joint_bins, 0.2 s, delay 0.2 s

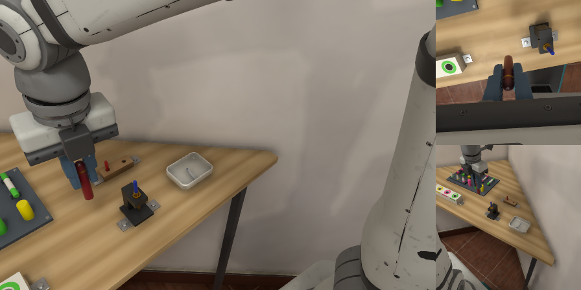R joints -36 8 111 0 61 31, 417 255 164, 0 0 -100, 7 -100 0, 13. Torso joints 373. Camera 77 282 523, 57 -46 -68, -55 -83 10

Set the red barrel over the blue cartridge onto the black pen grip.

140 123 136 128 125 116 17 128
